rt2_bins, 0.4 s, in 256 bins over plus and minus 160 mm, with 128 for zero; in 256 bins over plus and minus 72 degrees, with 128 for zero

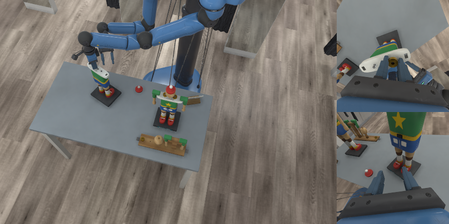R 491 -204 184, 49 67 -56, 81 -59 0, 50. L 617 -159 324, 0 0 -100, -38 -92 0, 26. Base. Camera 1070 760 1637, -36 -27 -89, -68 74 5

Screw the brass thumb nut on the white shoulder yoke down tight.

0 128 128 128 128 128 128 119 128 128 128 128 128 128 151 128 128 128
